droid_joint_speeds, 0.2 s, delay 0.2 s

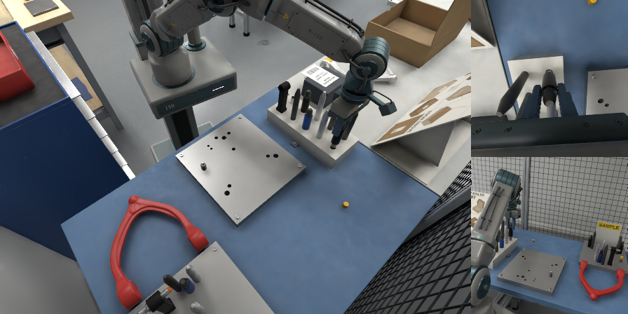R joints -17 49 22 66 -17 68 27, 623 309 139, -1 1 -100, 21 -98 -1, 24. Torso joints 508. Camera 934 -162 711, -53 24 -81, 47 88 -4

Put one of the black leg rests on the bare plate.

[0.39, -0.35, 0.01, 0.54, 0.08, -0.19, -0.27, 1.00, 0.000]
